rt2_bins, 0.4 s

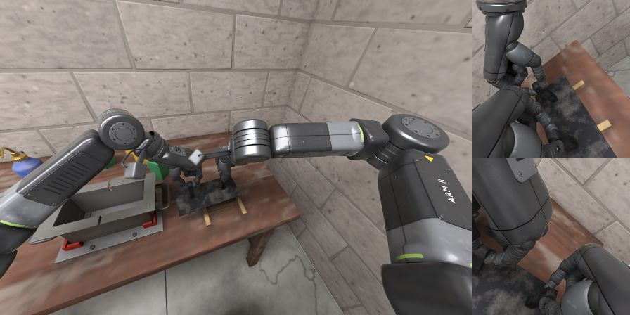R 504 -144 159, 0 0 -100, 100 4 0, 0, tips 15 36 123, 16 59 124, 6 45 63, -10 42 56, -22 42 51. L 500 -43 158, 0 -1 -100, -5 100 -1, 1, tips 16 -36 123, 16 -58 124, 7 -44 63, -10 -43 56, -22 -41 51. Base. Camera 186 -35 525, 69 -32 -65, -36 -93 8

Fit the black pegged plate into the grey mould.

0 137 177 148 128 128 126 255 128 128 128 128 128 128 128 128 128 128 128 128 128 128 128 138 179 149 128 128 124 255 128 128 128 128 128 128 128 128 128 128 128 128 128 128 128 128 128 128
